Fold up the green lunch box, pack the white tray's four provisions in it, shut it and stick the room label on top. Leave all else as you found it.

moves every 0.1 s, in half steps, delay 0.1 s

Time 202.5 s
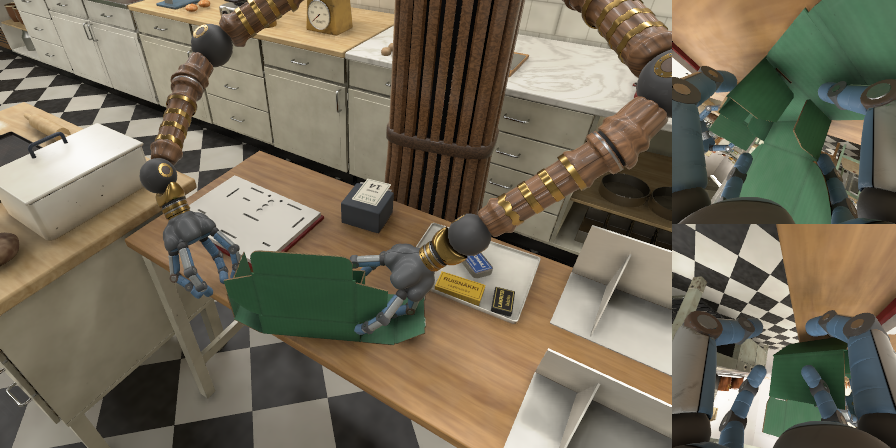C540 R423700435543574449590458515079t500451679i550500679m500550679r450500679e413605564 L509700421428569504568572489133t500569679i587500678m500417679r415501678e637581432

R552488493504500477500
R553494489505500480500e518516471
R558494489e508504482
R560488490498500504500m499501501e495490496
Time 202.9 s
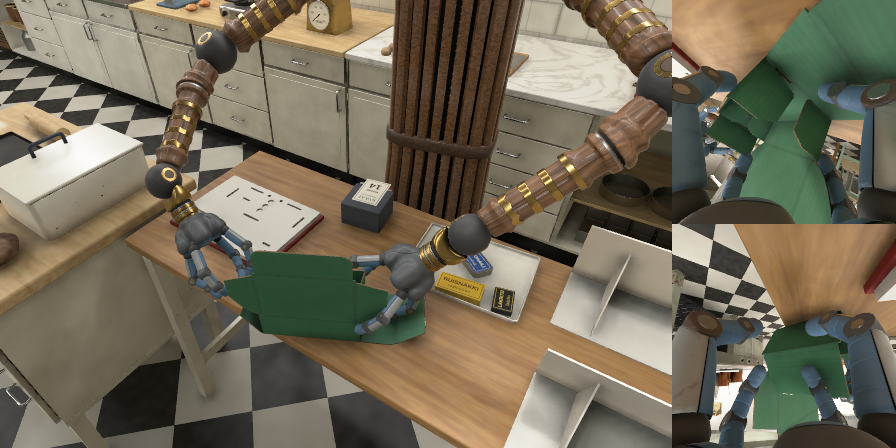C540 R434698433554568451582444514078t500451679i550500679m500549678r450500679e416609562 L509700421428569504568572489133t500570679i587500678m500417679r415501678e637581432

R558488493497500516500e485474500
R555490494496500524500e479456493
R548492495498504530500m500502501
R538492498499508530500
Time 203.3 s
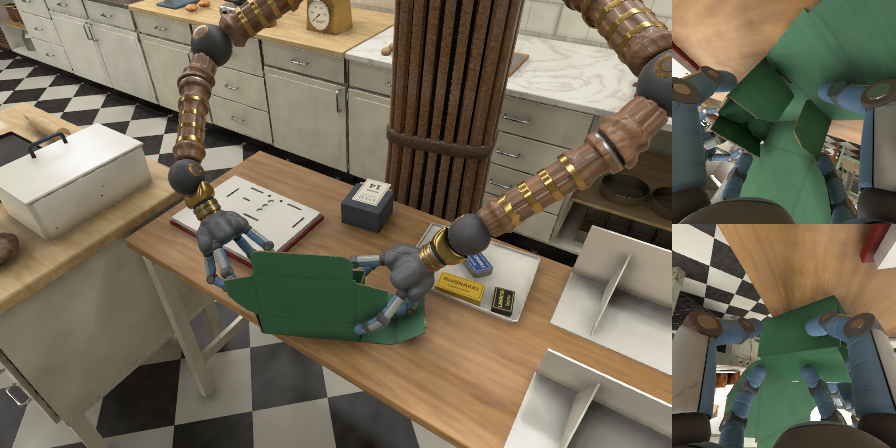C540 R446696431548572450587453514078t500451679i550500679m499549679r450500679e412603562 L509700421428569504568572489133t500569679i587500678m500417679r415501678e637581432

R525494498502512525500m501503501
R514496498503514519500m502503501e493424447
R510498498503514517500e502462461
R510504498504514515500m502502501e507500479
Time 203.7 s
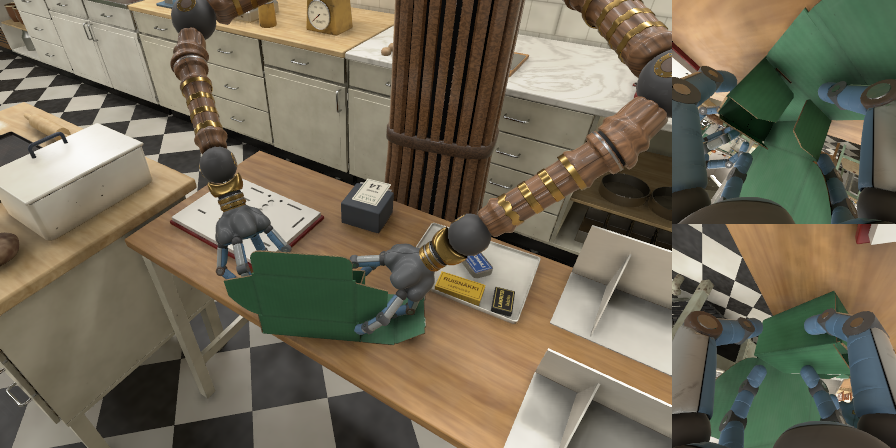C540 R450695431529580447595470507079t500451679i550497679m499550679r450500679e408583553 L509700421428569504568572489133t500569679i587500678m500417679r415501678e637581432

R511510496505516513500i499504500
R509512495502516510500i500505501
Ri500507501
R505504498
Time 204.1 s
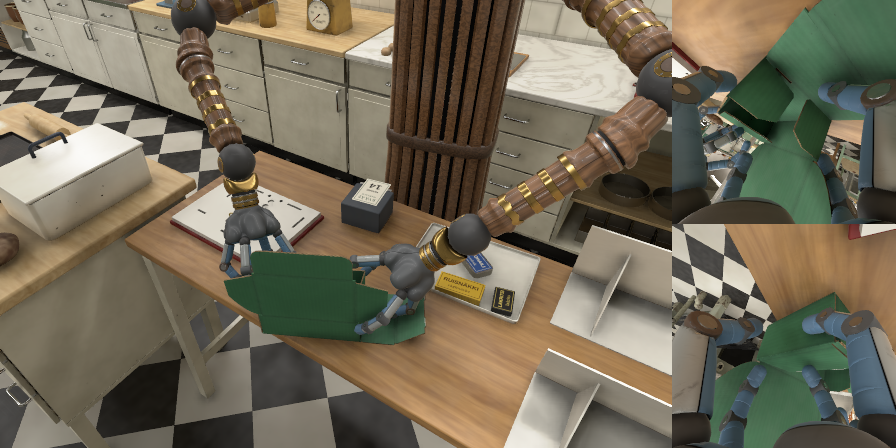C540 R451696430515584447598480496081t500451679i549495678m500551680r450500679e409584552 L509700421428569504568572489133t500569679i587500678m500417679r415501678e637581432

Ri502508501
R505504498500502500500i502509501m500499499
Ri502510501
Ri503511501
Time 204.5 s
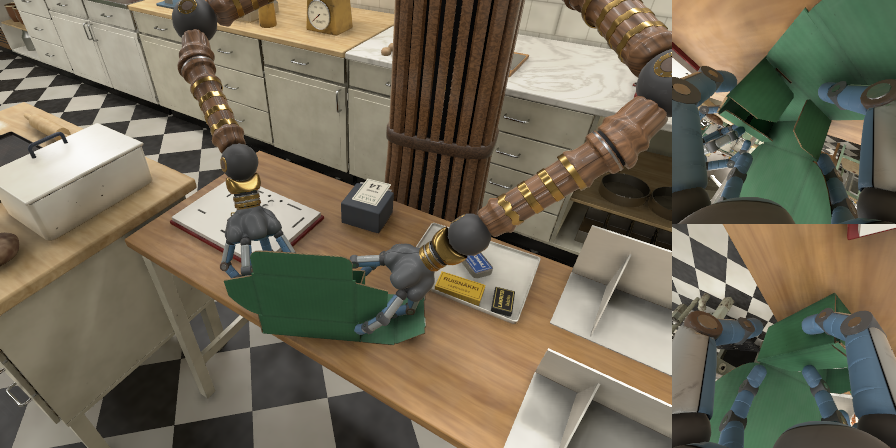C540 R451696430514584447598481496081t500451679i548495678m501551680r450500679e409585552 L509700421428569504568572489133t500569679i587500678m500417679r415501678e637581432

R507508499500504500500i503512501m500498500
R513518501501504503500i503512501
R514522502499502506500i504513502
R513518501498496510500i506514502m501498500
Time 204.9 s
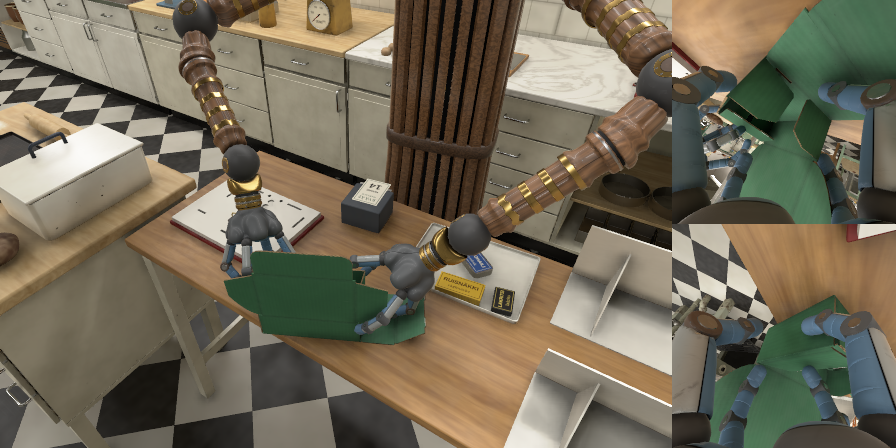C540 R451698430513584448598482495080t500451679i546496678m499551679r450500679e409586551 L509700421428569504568572489133t500569679i587500678m500417679r415501678e637581432

R506514501496488514500i508515502
R497512501496480518500i508515502m504499500
R491510500495476520500i508514501
R487506501495474522500i507511501m505499500
